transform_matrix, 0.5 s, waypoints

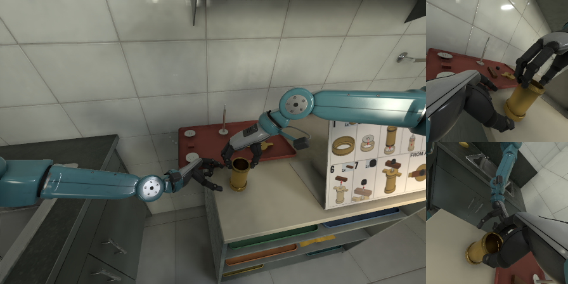R 479 -152 104, -1 -1 -100, 25 97 -2, 49, tips 16 14 125, 24 78 125, 6 78 125. L 494 -91 38, -23 -88 -42, -97 26 -1, 50, tips 15 -2 125, 15 -91 125, 6 -44 74. Base. Head -10 40. Camera 184 -15 455, 75 -13 -64, -17 -98 0
right matrix: -0.967 0.253 -0.011 0.479 0.253 0.967 -0.014 -0.152 0.007 -0.017 -1.000 0.104; gripper: 0.049; thumb: 0.016 0.014 0.125; index: 0.024 0.078 0.125; middle: 0.006 0.078 0.125
left matrix: -0.115 -0.966 -0.232 0.494 -0.405 0.259 -0.877 -0.091 0.907 -0.007 -0.421 0.038; gripper: 0.050; thumb: 0.015 -0.002 0.125; index: 0.015 -0.091 0.125; middle: 0.006 -0.044 0.074
base: 0.000 0.000 0.000
head: -0.175 0.699

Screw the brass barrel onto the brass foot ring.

right matrix: -0.671 -0.742 0.004 0.478 -0.741 0.671 -0.014 -0.152 0.008 -0.012 -1.000 0.105; gripper: 0.034; thumb: 0.017 0.047 0.117; index: 0.022 0.060 0.121; middle: 0.006 0.063 0.121
left matrix: -0.116 -0.966 -0.233 0.494 -0.404 0.260 -0.877 -0.091 0.907 -0.008 -0.421 0.038
